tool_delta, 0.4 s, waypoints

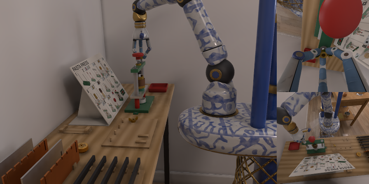R 6 227 1421, 0 100 1, -89 0 45, 15, tips 0 -14 146, 15 8 146, -14 8 146. Base. Camera 1273, -1 29 96, 100 5 0

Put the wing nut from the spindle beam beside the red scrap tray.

R478484488500500491485t500506497i488496494m511495494 B500500500
